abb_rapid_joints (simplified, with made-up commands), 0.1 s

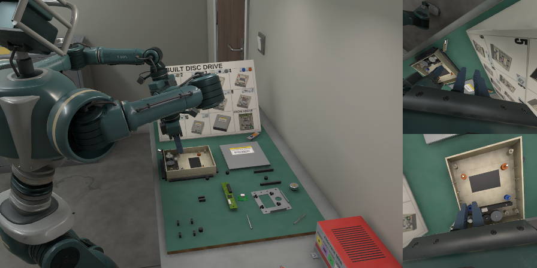R joints 99 28 -115 105 -97 73 118, 450 -122 66, 14 -12 -98, -64 -77 0, 11. L joints 92 18 -91 75 -81 74 -24, 540 4 157, 5 -30 -95, 98 17 0, 19. Torso joints 409. Base. Camera -399 -990 762, 66 59 -47, 65 -76 -3
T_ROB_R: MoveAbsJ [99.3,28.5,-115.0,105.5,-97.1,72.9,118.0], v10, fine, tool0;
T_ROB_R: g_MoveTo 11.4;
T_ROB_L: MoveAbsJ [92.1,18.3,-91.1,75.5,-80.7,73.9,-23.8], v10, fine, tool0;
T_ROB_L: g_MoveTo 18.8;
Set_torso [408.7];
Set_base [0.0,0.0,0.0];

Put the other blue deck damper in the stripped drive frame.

T_ROB_R: MoveAbsJ [98.4,28.3,-115.4,105.1,-98.0,72.3,118.3], v50, fine, tool0;
T_ROB_R: g_MoveTo 7.4;
Set_base [0.1,0.1,0.0];
